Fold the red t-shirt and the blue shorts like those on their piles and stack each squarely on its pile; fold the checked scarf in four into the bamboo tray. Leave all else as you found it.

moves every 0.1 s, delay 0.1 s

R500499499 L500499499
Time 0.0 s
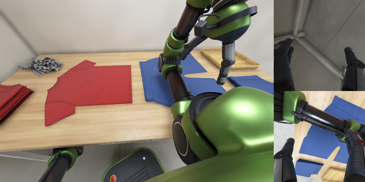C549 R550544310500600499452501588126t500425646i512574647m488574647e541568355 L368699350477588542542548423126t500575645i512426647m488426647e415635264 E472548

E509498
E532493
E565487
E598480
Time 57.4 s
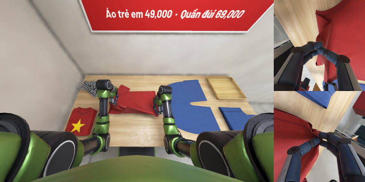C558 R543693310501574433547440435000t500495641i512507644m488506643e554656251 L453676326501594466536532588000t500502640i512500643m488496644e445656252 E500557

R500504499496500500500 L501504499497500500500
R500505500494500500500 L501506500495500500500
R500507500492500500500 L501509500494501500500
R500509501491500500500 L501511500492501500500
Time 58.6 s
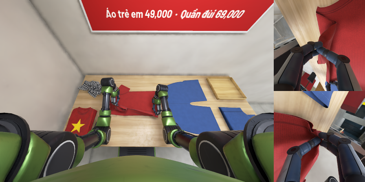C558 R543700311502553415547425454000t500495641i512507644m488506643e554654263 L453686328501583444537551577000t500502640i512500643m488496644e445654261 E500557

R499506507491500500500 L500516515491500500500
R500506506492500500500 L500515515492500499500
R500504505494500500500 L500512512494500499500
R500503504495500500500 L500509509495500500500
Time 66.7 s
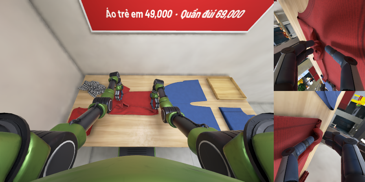C558 R541705327502540408547419465027t500478646i512521647m488522647e552641290 L455704351502562422538572558027t500523646i512479646m488479646e446632301 E500557

R499494520514500500500 L500488519510500500500
R499490520516500500500 L500486518512500500500
R500487520517500500500 L500485515512500500500
R500489514513500500500 L500488509509500500500
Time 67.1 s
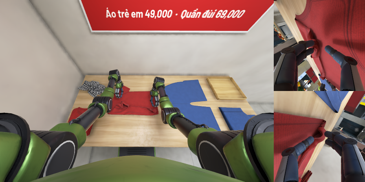C558 R541704334502553415547425454027t500478646i512521647m488522647e552642288 L455702357502569428538567564027t500523646i512479646m488479646e446632301 E500557

hold
R500497502
L500498500
hold
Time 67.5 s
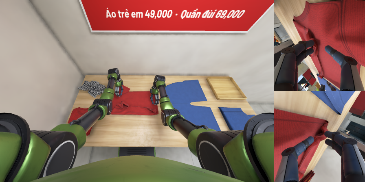C558 R541702338502562422547430446027t500478646i512521647m488522647e552644286 L455699360502575433538561569027t500523646i512479646m488479646e446634299 E500557

hold
R500497498502501500500t500504500i500495500m500496500 L499498498502500500500t500496500i500503500m500504500
R500495497503501500500t500511500m500489500 L499496496503500500500t500489500i500510500m500511500
R500492495506501500500t500508500i500495500 L499493493505499501500t500492498i500505499m500505499
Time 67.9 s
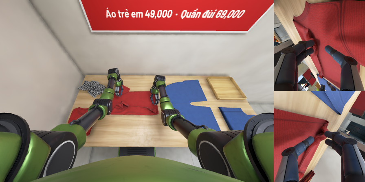C558 R540701338502563422547431445026t500478646i512520647m488521647e552644286 L455699360502575434538561570026t500522646i512479646m488479646e446634298 E500557

R500490493508501500500i500494500m500495500 L498491491507499501500t500498500i500502500m500502500
R501488490510501499500t500503500i500495500m500496500 L498489489510499501500t500497500i500504500m500504500
R501486489511502499500t500503499i500498499m500498499 L497488486511499501500t500490497i500507498m500508498
R501486488512502499500t500511496i500493497m500491497 L497489483512499501500t500498500i500502500m500502500
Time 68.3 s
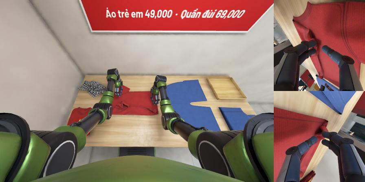C558 R541699337501569427546435439010t500486646i512514647m488512647e553647280 L455697358501579439537556574013t500515645i512485646m488485646e446639292 E500557

R501487487513502499500t500504499i500497499m500497499 L497489482512498501500t500495498i500504499m500504499
R501489486513502498500t500508497i500492498m500493498 L498491481512498501500t500488494i500510496m500510496
R501491485513502498500t500495502i500501501m500504501 L498492481512498501500t500499500i500501500m500501500
R500492485513502499500 L498494480512499501500t500492496i500507497m500507497
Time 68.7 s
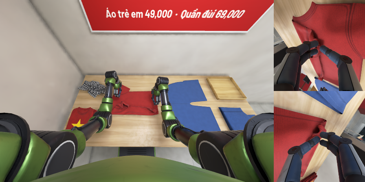C558 R541695333500578438544444430000t500493644i512509645m488507645e553651270 L454694353501587451535546582000t500507643i512491645m488491645e445646280 E500557

R500494484513502499500 L498494479512499501500t500507503i500496502m500496502
R500496483513502499500i500502501m500502501 L498496478512499501500t500507503i500496502m500496502
R501497483513502499500 L498497477511498501500
R501499481513501499500 L497499475511498501500
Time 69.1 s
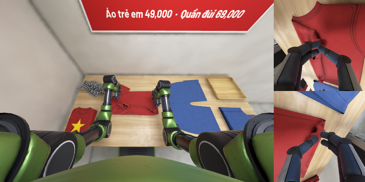C558 R541693329500587450541454421005t500489645i512510646m488510646e554654259 L453692348501593463533535588000t500508643i512492645m488492645e445652268 E500557

R501500480513501499500 L497500474510498501500t500501501i500499501
R501501478513501500500 L498501472510498501500
R501502477513502500500 L498502471510497501500
R501503476513502500500 L498504469510497500500
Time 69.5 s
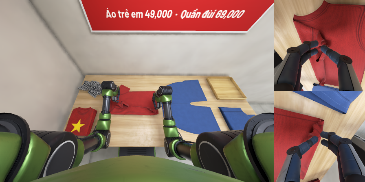C558 R541694324500593463540466415005t500488645i512511646m488511646e554656246 L452692340500597474530524592005t500512645i512489646m488490646e445655255 E500557

R501504476513502499500 L498504468510497500500
R501505476514502499500 L498505468510498501500
R501506478514502500500 L498506469510498501500
R501508479514501500500 L499508470510498501500
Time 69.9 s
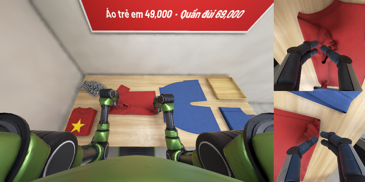C558 R542695317500597477538479410005t500488645i512511646m488511646e556656230 L452694331501599485527514595005t500512645i512489647m488490646e444657239 E500557

R501511481513501500500 L499510472509498500500
R500517483512501500500 L499515475508498500500
R500522486510501500500 L499519478506498500500
R500523489508500500500 L500520482
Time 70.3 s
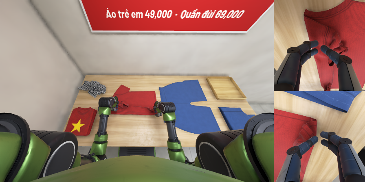C558 R542698312499600492536492407005t500488645i512511646m488511646e557653215 L452697323500600496525504597005t500512645i512489647m488490646e444655224 E500557

R500520492506500500500 L500517486503499500500
R500513495504500500500 L500511491
hold
L500502498
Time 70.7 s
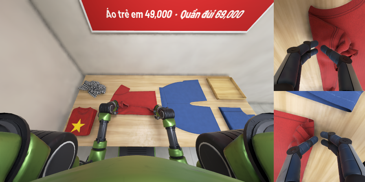C558 R542705309499600499536499407005t500488645i512511646m488511646e558651208 L452703318500600500524500597005t500512645i512489647m488490646e443654216 E500557

hold
hold
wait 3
L500500501
hold
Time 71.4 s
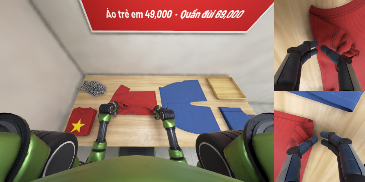C558 R542706309499600500536500407005t500488645i512511646m488511646e558651207 L452703318500600500524500597005t500512645i512489647m488490646e443654215 E500557

hold
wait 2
R500500501
R500501504
R500503508
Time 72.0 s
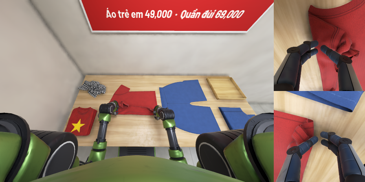C558 R542706309499600500536500407005t500488645i512511646m488511646e558651207 L452703318500600500524500597005t500512645i512489647m488490646e443654215 E500557

R500504511
R500504515500500499500
R500504517
R501504519
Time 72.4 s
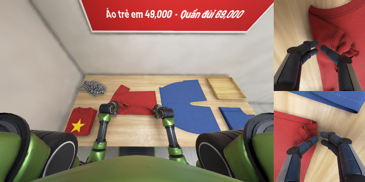C558 R542707312499600500536500407005t500488645i512511646m488511646e558652211 L452703318500600500524500597005t500512645i512489647m488490646e443654215 E500557

R501503519
R502503520
R502502520
R502502520
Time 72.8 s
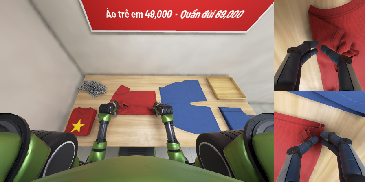C558 R542708319500600500536500407005t500488645i512511646m488511646e557654217 L452703318500600500524500597005t500512645i512489647m488490646e443654215 E500557

R502501520
R503501520
R503500521
R503500520
